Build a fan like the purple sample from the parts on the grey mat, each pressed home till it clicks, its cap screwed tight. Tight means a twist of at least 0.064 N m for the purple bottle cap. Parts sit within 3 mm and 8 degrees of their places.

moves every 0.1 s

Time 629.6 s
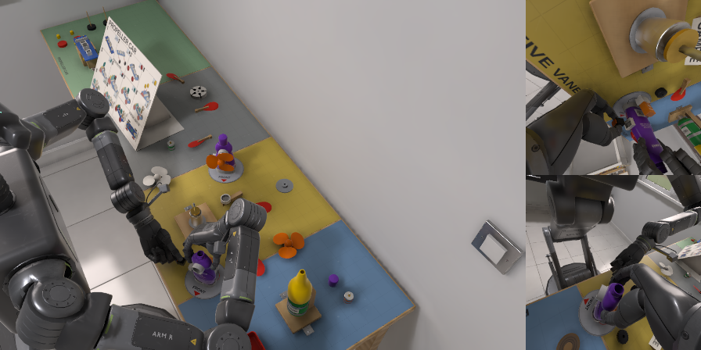C550 R460764398489596476409500541048t515514624i523578626m506577625r490540566l478539560e479729328 L442776406569505428507400500001t516466624i517443625m507455562r490457556l478458550e372723500

Rt500510499i500497499m500496499r500500499l501500499
Rt501520497i499493499m500491498r500500497l501500497
Rt502524495i499489498m500489497
R499500499r500500497l501500497
R499504499t502523495i499487498m499487497r500500497
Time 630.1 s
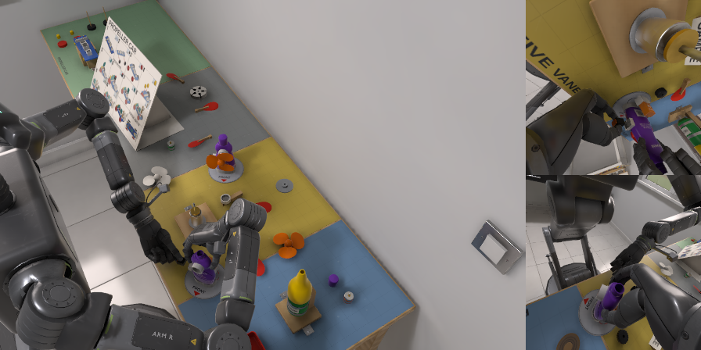C550 R460764398489596476409500541045t515517624i524577625m506576625r490540563l479539557e478729328 L442776406569505428507400500001t516466624i517443625m507455562r490457556l478458550e372723500

R499509499r500500497l500500498
R499509500r500500497l500500498
hold
R499505499500500500500t499522495r500501497l500501498
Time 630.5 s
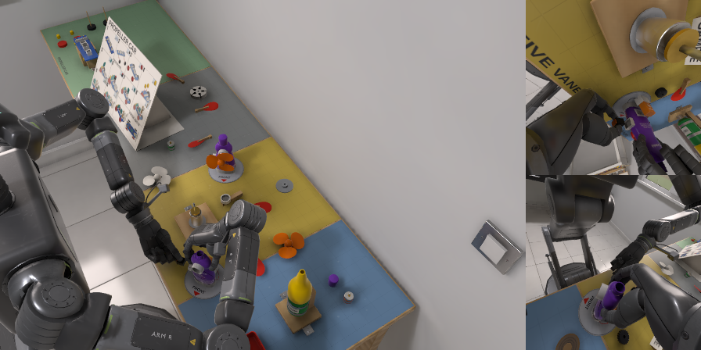C550 R459765398489597476409500541042t517518624i524576625m505574625r490540560l479539554e478729328 L442776406569505428507400500001t516466624i517443625m507455562r490457556l478458550e372723500

hold
hold
Rr499501498l500501498
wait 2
Rt498522495m501491497r500502499l500501500 L506499497
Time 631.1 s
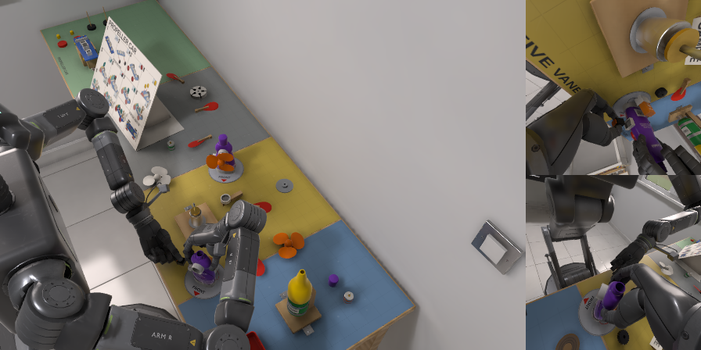C550 R459765398489597477409499541042t517517624i524576625m505574625r490541556l478541551e478729328 L442776406569505428507400500001t516466624i517443625m507455562r490457556l478458550e372723500

L511499495501501501500
L510499495
R500505499500500500500
hold
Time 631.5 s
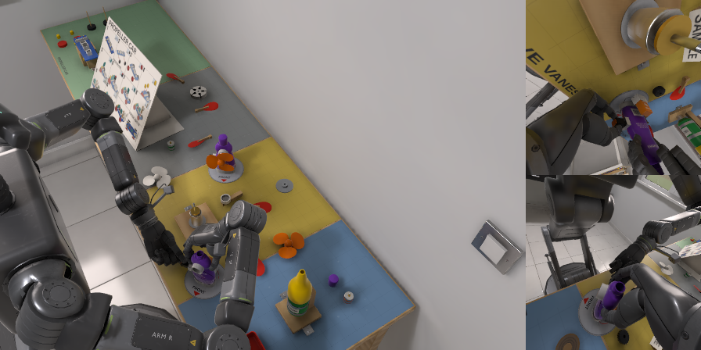C550 R460766398489597477409499541042t517518624i524576625m506574624r490543556l478542551e478729328 L445776404569506428508400499001t516466624i517443625m507455562r490457556l478458550e376722499

hold
hold
Rt497522495m500490498
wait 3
L501500500
hold
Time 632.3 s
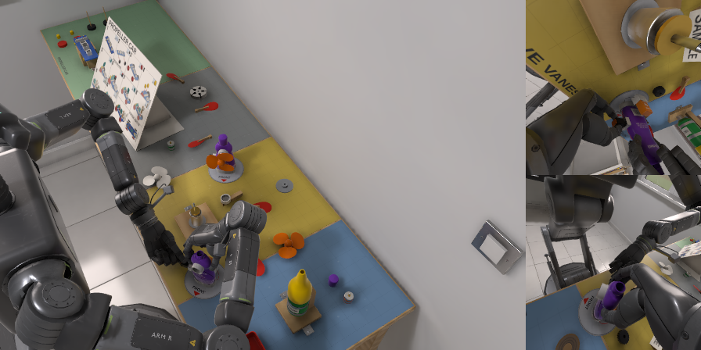C550 R460766398489597477409499541042t517518624i524576625m506574624r490543556l478542551e478729328 L445776404569506428508400499001t516466624i517443625m507455562r490457556l478458550e376722499

L501500500
hold
Rt496522495
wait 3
L501499499
L503499499
L505499498500499500500
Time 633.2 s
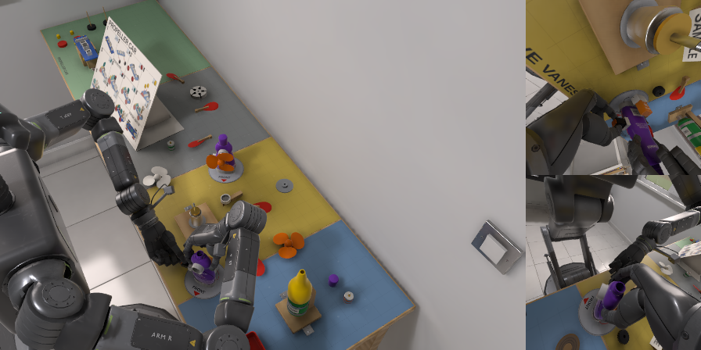C550 R460766398489597477409499541042t516518624i524576625m506574624r490543556l478542551e478729328 L445776404569506428508400499001t516466624i517443625m507455562r490457556l478458550e377722499

L506499498
L505499498
Rt496522495
L501500500
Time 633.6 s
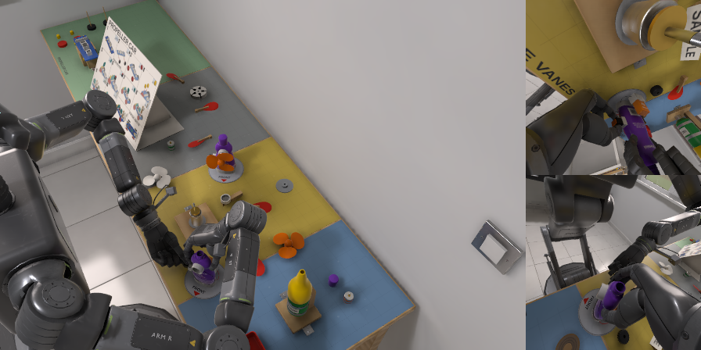C550 R460766398489597477409499542042t516518624i524576625m506574624r490543556l478542551e478729328 L447776403569506428508400499001t516466624i517443625m507455562r490457556l478458550e378722498

hold
hold
Rm501491498
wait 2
L501500500500501500500t504481493i503519491
L501500500500502500500t503485495i502515494
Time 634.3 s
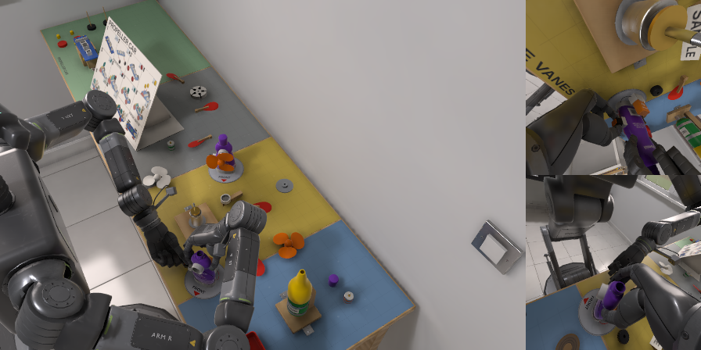C550 R460766398489597477409499542042t516518624i524576625m506574624r490543556l478542551e478729328 L447776403569506428508400499001t516466624i520443625m507455562r490457556l478458550e378722498

L502499501500502500500t501495499i499506498
Lt498500500i496499500
Lt499501500i499498500
Lt500502500i499498500
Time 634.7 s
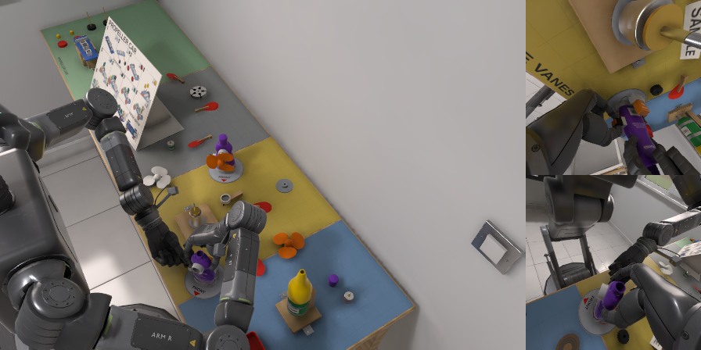C550 R460766398489597477409499542042t516518624i524576625m506574624r490543556l478542551e478729328 L447776403568506427508400499004t515467624i518441625m507455562r490457556l478458550e379721498

Lt501502500i499498500
Lt501505500i499495500m500500502r500501501l500501501
Lt500505500i499495500m500501506r500501502l501503503
Lt499502500i498496500m500502507r500502506l500501504
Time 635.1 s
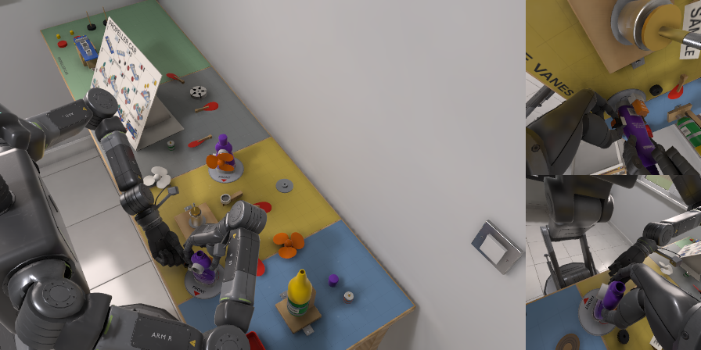C550 R460766398489597477409499542042t516518624i524576625m506574624r490543556l478542551e478729328 L447776403568506427508400499010t516472624i517437625m507456565r490458557l478459552e379721498

Lm500501507r500501504l501502504
L498499500i499499500m500500505r500501507l501501505
L491498504r500501505
L485496508m499500502r500501503l500499503
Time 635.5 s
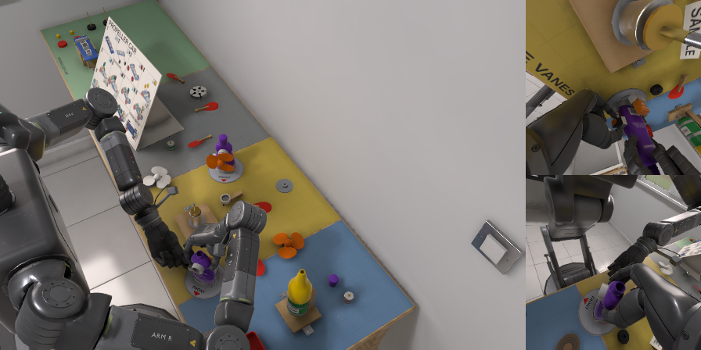C550 R460766398489597477409499542042t516518624i524576625m506574624r490543556l478542551e478729328 L447776403568506427508400499011t515472624i515435625m507457572r490459563l479461557e378721499

Rt495522495m501491499 L487496507m499500502r500500502l500500502
L493497503499500500500r500500501
hold
Lt500498500i500503500
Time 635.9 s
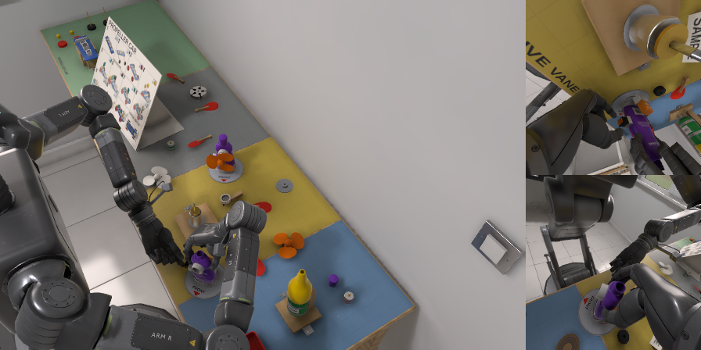C550 R460766398489597477409499542042t515518624i524576625m507575625r490543556l478542551e478729328 L443775406568506427508400500011t515472624i515434626m506457574r490460566l478461559e375720501

Lt500496500i500505500
Lt500496500i501506500
Lt500496500i501506500
Lt500496500i501506500
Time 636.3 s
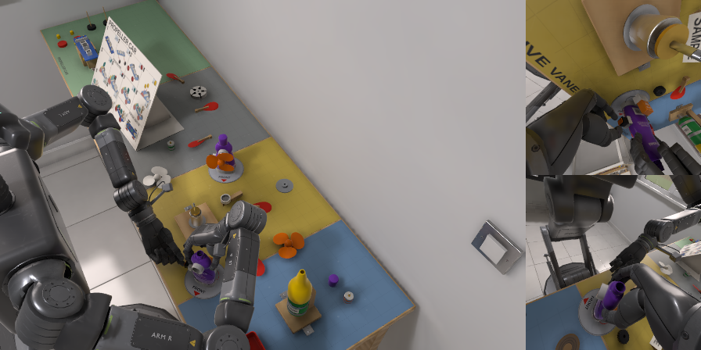C550 R460766398489597477409499542042t515518624i524576625m507575625r490543556l478542551e478729328 L443775406568506427508400500004t515468624i516440626m506457574r490460566l479461560e375720501

Li500506500
Lt499496500i500506500
Lt499496500i500505499
Lt500496500
